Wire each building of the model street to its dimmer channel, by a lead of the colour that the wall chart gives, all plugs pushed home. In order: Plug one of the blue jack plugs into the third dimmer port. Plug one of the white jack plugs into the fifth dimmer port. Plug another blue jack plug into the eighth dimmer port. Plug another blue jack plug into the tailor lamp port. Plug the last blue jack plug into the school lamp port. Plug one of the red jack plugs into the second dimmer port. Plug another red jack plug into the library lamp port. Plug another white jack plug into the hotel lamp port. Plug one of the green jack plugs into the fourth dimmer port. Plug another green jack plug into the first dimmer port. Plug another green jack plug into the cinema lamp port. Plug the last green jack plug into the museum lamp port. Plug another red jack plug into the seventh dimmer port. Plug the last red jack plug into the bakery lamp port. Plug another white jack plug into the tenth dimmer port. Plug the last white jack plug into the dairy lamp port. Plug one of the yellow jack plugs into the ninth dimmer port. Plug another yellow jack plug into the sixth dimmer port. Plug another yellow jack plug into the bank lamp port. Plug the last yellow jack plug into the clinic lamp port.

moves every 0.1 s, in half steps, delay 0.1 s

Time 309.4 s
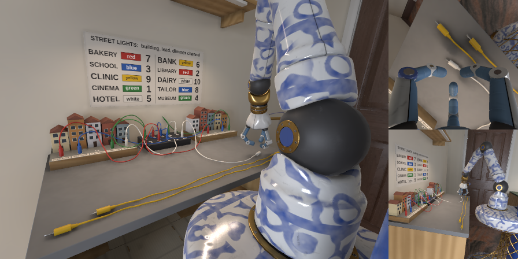C514 R569558424520596521436529429028t500478632i519512633m481511633e542442353

R500500500
hold
hold
R504510503500502500500
R505522505500504500500
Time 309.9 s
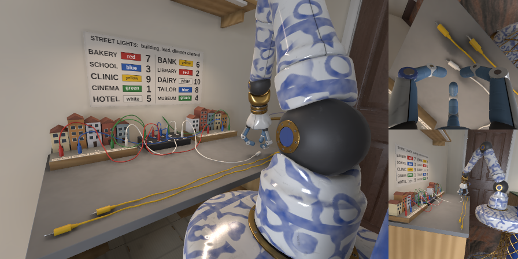C514 R569559424520596521435529429028t500478632i519512633m481511633e542443354

R508534510500504500500
R508538510500504500500
R505532507502504500500
R504526503
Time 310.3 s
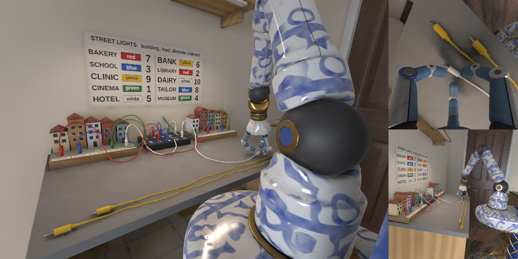C514 R571566426520596521433529431028t500478632i519512633m481511633e542446360

R502518500
R502512500
R500506500
hold
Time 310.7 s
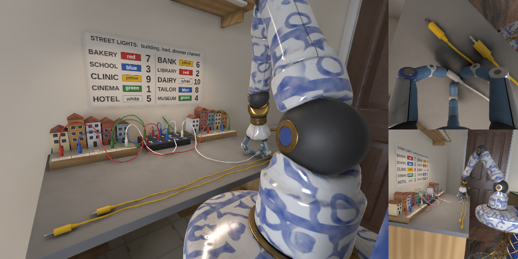C514 R571569426520596521433529432028t500478632i519511632m481511633e542448362

hold
hold
Rt500506500i496498500m504497500
R502502500
Rt500503500i496498500m504498500
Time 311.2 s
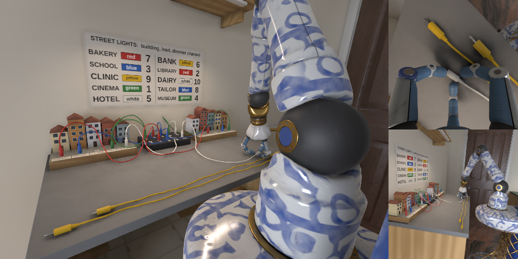C514 R571569426520596521433529432024t500480633i518510632m483510633e542448362

Rt500498500i496497500m505498500
Ri496498500m504498500
Ri496498500m504498500
Ri496498500m504497500
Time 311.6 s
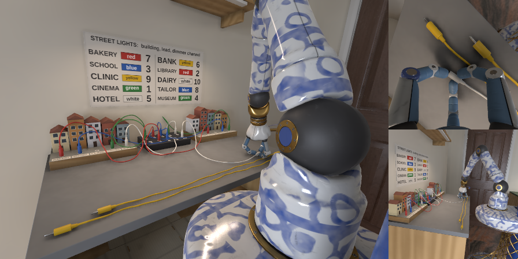C514 R571569426520596521433529432018t500481632i514508632m487508633e542448362

Rt500502500i498499499m502499499
R500494500t500508497i491495494m509495494e490500498
R500486500t500514492i484491487m516492486e491496492
R498476500t500516489i479489481m521489480
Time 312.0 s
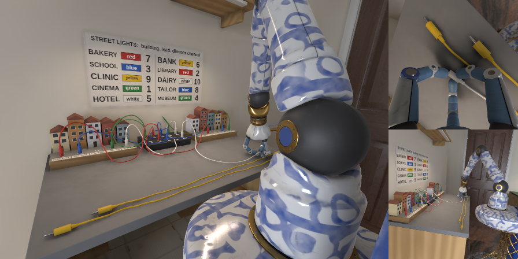C514 R571569426520596521433529432012t500483632i512506632m489505632e541447362

R500468500i479489482m520489482
R500466500t500514490
R500470502i480490483m520490482
R500478500
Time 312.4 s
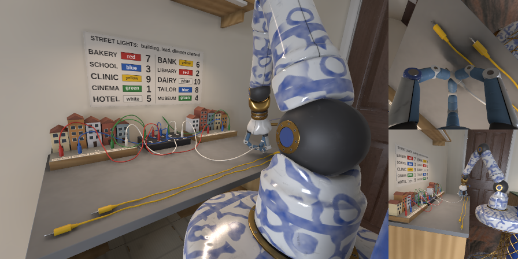C514 R571562426520596521433529432010t500485631i512505631m490504632e541444357

R500486500
R500492500
hold
hold
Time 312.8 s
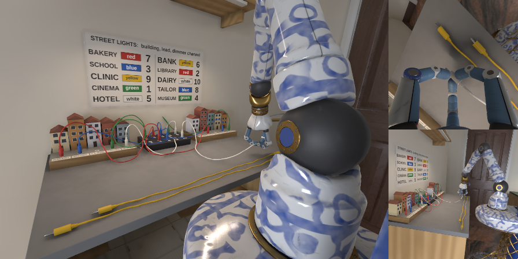C514 R571559426520596521433529432010t500485632i512505631m490504632e541444356

Rt500505504
Rt500507506i485493489m515493488
hold
hold
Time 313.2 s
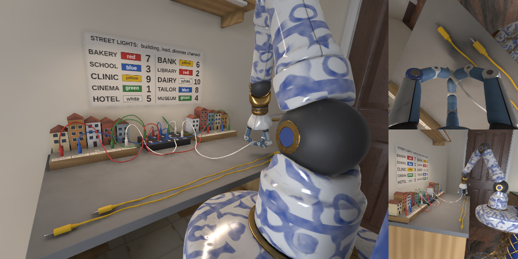C514 R571560426520596521433529432009t500486637i512504632m489502632e541444356

Rt500506500i485495489m516496488
hold
hold
hold
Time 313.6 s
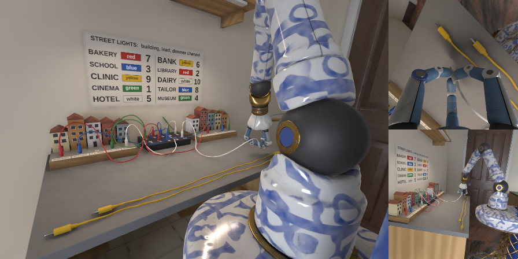C514 R571560426520596521433529432008t500488640i512504632m489502632e541444356

hold
hold
R496488507502506502500
R489476516503514505500
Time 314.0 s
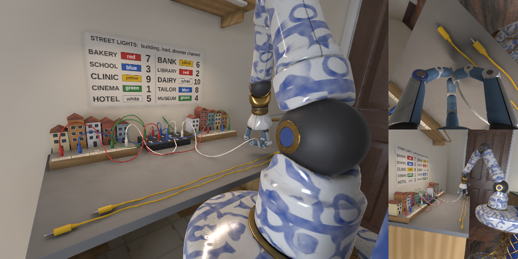C514 R571559426520596521433529432008t500488640i512504632m489502633e541444356

R479456532506528511500
R470440547511540517500
R462432557512548521500
R454432566513554525500
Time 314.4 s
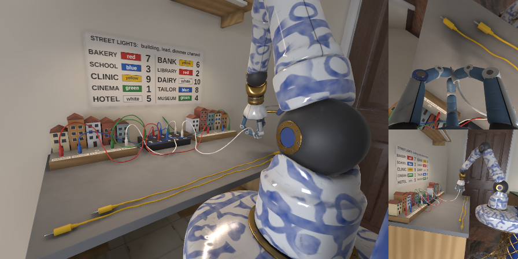C514 R566549434517596523417526451008t500488640i512504632m489502633e540443355

R453442570513556527500
R453456572513556527500
R455470570510556529500
R453482570508556528500
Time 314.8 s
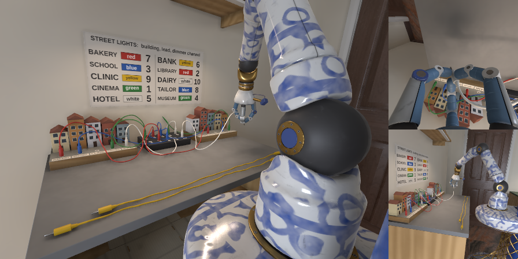C514 R555538449508596526401510492008t500488640i512504632m489502633e537445358

R453494572508554528500
R450500573508556530500
R453500572506556530500
R455500570506554530500
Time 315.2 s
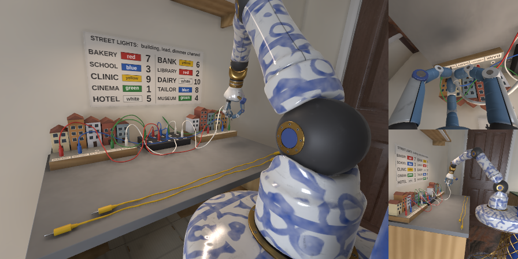C514 R543536467498596529408487538008t500488640i512504632m489502633e533456371

R453504572504554531500
R455510568504554531500e488556549
R461536559502550529500
R473560543501540523500
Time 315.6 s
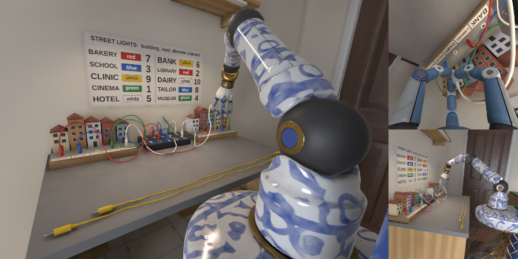C514 R533539481490594532435469569008t500488640i512504632m489502633e531468381

R489568524501524515500
R496560507502512509500
R500540500501506504500
R502520498
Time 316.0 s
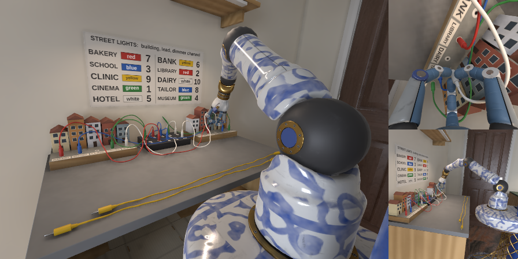C514 R531551484487593533446465577008t500488640i512504632m489502633e530473385

R502508500
R502502500502500500500
hold
hold
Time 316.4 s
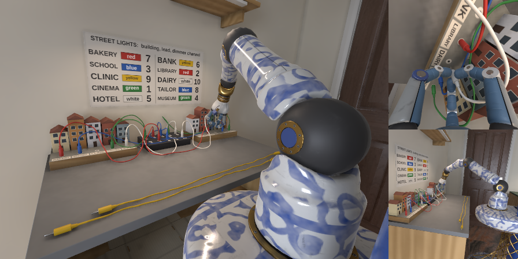C514 R532553484487593534447464577008t500488640i512504632m489502633e530474385

hold
R501502496
R499506494
R496512489
R496514489500502498500
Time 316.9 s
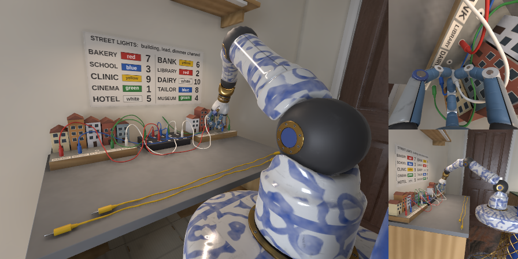C514 R531553483487593534447464577008t500488640i512504632m489502633e530472384

R499514496
R501512504
R502510509
R501508506
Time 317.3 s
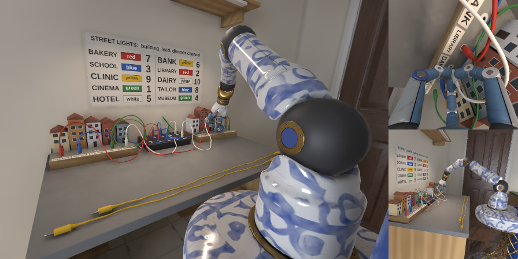C514 R531556483488593535447465577008t500488640i512504632m489502633e529474384

R501508504
R501510504
R502510502
R502514500
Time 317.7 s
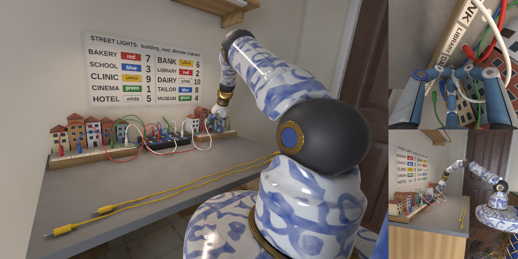C514 R531558484488593535447465577008t500488640i512504632m489502633e530475385

R502514500
R502514500
R502510500
hold
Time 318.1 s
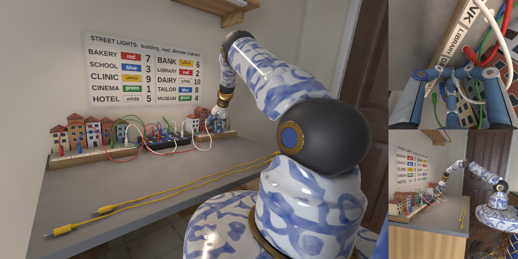C514 R531559484488593535447464577008t500488640i512504632m489502633e530475385

hold
R500504500t500503492i495500501m504501500
R500500500t500496492i500503501m499505500
R502498500t500490491i506507501m493509500
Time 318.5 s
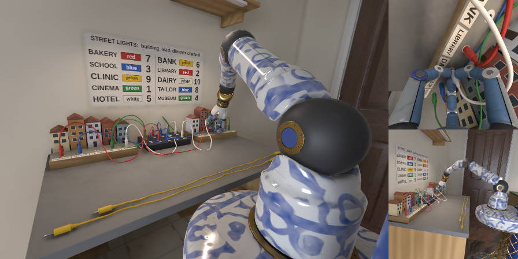C514 R531559484488593535447465577008t500488637i512505633m488503633e530475385

Rt500489495i507508500m493510499
R500494502495500497500t500494499i507507499m493508499
R500488502491498494500t500499502i503501500
R497484504486498491500
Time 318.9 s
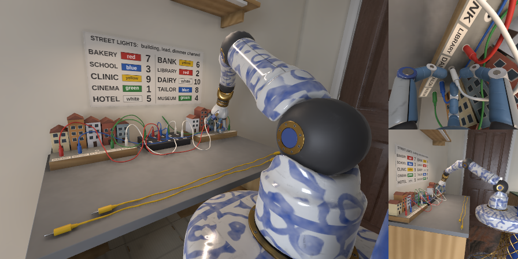C514 R531558484490594531446468578028t500479631i519512632m481513632e529477386

R499480504480500488500i499498500
R499482504482500488500m499499501
R500486502487500491500m502497501
R500492500493500494500i499499500m502496501
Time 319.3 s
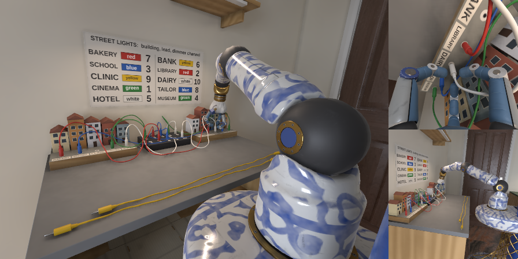C514 R531554484497598520444482581027t500479633i518510633m480513633e530486391

hold
hold
Rm501499500
Rt500502500i497499500m503499500
R498500500t500505500i495498500m505498500
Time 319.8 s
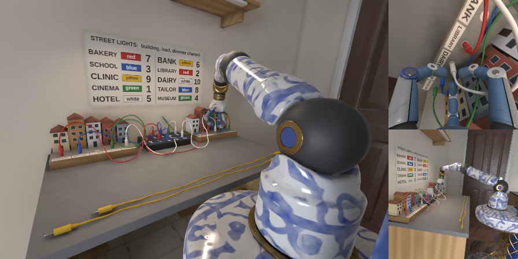C514 R531554484499598519443484581024t500479633i517509633m482510633e530487391

R496500499502498500500m505497500
Rt500504500i496497500m505497500
Rt500504500i496497500m505497500
Rt500504500i496497500m505497500
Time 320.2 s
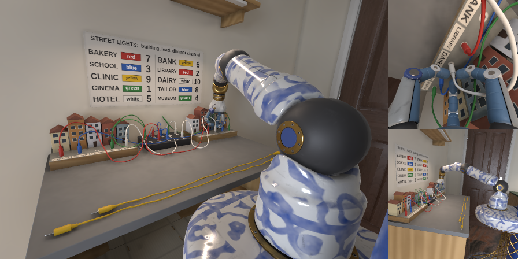C514 R531554484498598520443483580013t500485633i512507633m488507633e530486391

R500500500t500504500i495498500m505497500
R500502500t500505500i495498500m505497499
R500506500t500505500i498499500m501499499
R502510500t500501500m502499499
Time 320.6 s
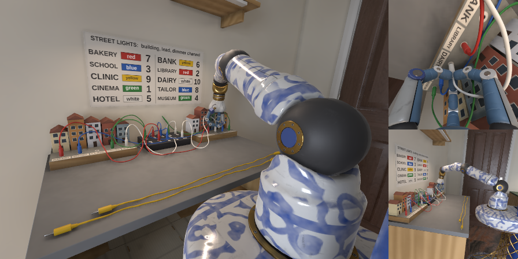C514 R531554484498598520443483580003t500490633i508504633m492505634e530486391

R500514500t500506496i491495493m510494493
R500518500t500512490i483490485m518490485
R500520500t500516487i478487479m523487478
R500524502m522487479
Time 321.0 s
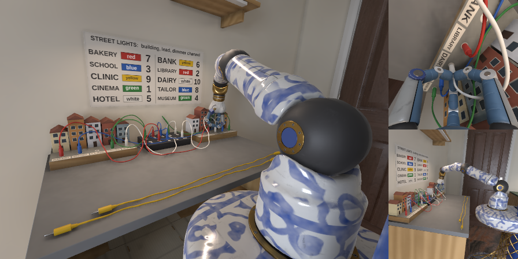C514 R531555484498598520443483580002t500491632i508505633m493505633e530486391

R502526502
hold
R500518502
hold
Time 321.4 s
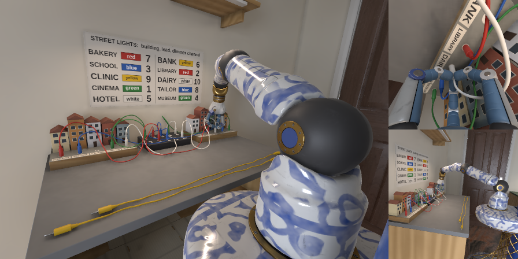C514 R531556484498598520443483580002t500491632i508505632m493505632e529486391

hold
R500512502t500513490i481488482m519488482
R500508502t500503495i492495491m508495491
R500504502t500491501i506503499m494503499
R502500502t500488501i511506500m488507500
R502492500t500487502i513508502m487508502
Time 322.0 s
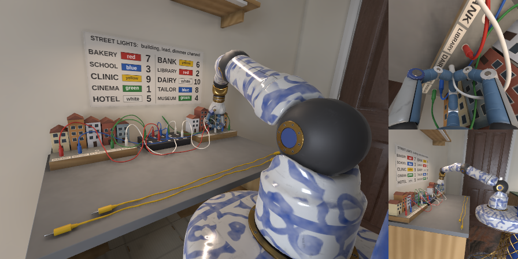C514 R531557484498598519443483580003t500489631i508504630m492504631e529487391

R500484500i509505502m491505502
R498476500t500498500i505503501m497502501
R500464500500498500500
R500438500500496500500
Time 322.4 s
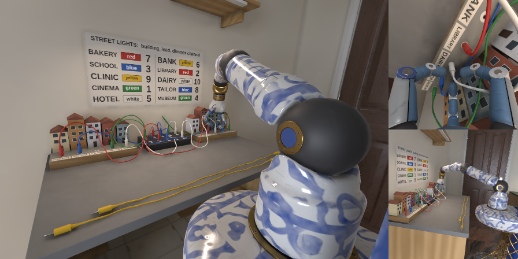C514 R531554484498598519443483580030t500477633i520511632m480511633e530486391

R503414495498492498500t500501500
R523412476498478491500
R546426454499462485500i499500500
R564454436500450482500i499499500e488400440
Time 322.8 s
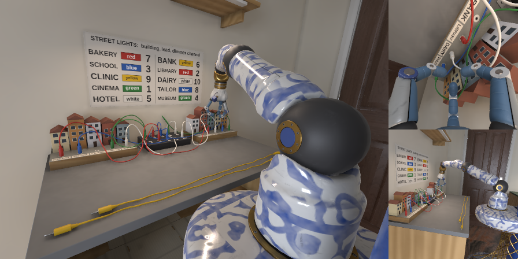C514 R533538482499598519436485575030t500478633i521512633m480511633e532481389

R575484424496444479500i498499500e491408435
R582500419495440476500i499499500e503420435
R582502417495438476500
R580504416493440476500
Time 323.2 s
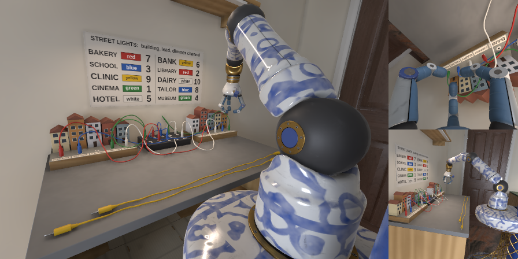C514 R550532465506598520408498538029t500478633i519511633m480511633e533457372

R580508418491440476500
R582520421490440478500
R580534420488442477500
R579552422488442477500
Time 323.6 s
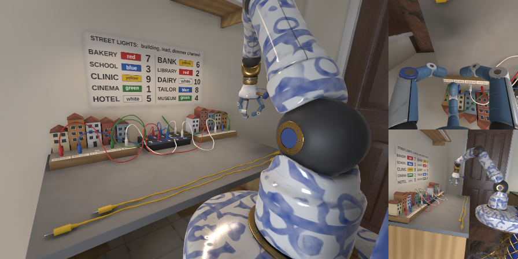C514 R565534450512597519401512500029t500478633i519511633m480511633e537449363

R575566425488444477500
R567574434488450481500
R554574444489458483500
R541562457492468488500
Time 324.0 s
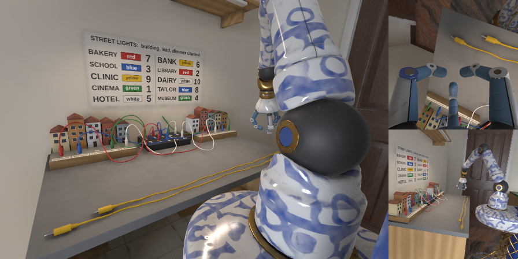C514 R583549433520596518414526456029t500478633i519511633m480511633e545445359

R531546468494476491500
R521528480497486493500
R508514489498492498500
R503504496
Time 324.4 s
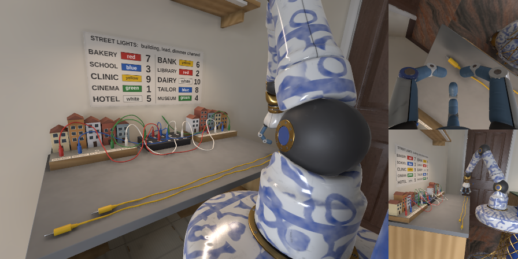C514 R589558427523596518424529442029t500478633i519511633m480511633e547446360

hold
R500500500
hold
hold
R502504502500504498500
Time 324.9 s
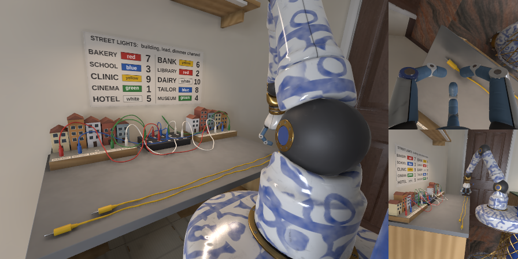C514 R589559427522596518424529442029t500478633i519511633m480511633e548446360

R505510503500508498500
R509520508500512500500e489516524
R513526509500516500500
R510528510500516500500
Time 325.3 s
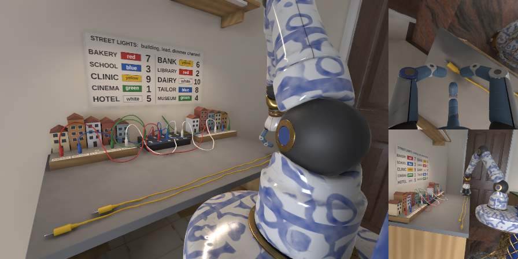C514 R591562428524596516420529447029t500478633i519511633m480511633e546448363

R509528506500514498500
R507524504500508498500
R504522503
R502516502
